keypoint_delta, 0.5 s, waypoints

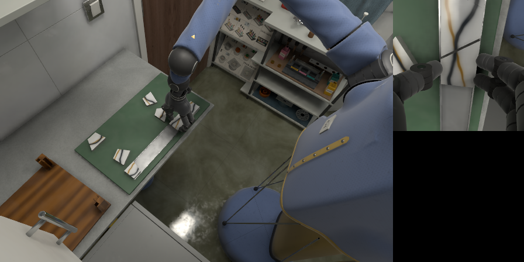R -7 946 581, 0 100 -1, 80 0 -60, 44, tips 0 -34 176, 15 33 178, -15 33 178. Base. Camera 985, 7 87 49, 100 -8 0

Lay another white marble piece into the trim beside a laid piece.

R501502501496500504505500498t500497500i500504500m500504500 B500500500
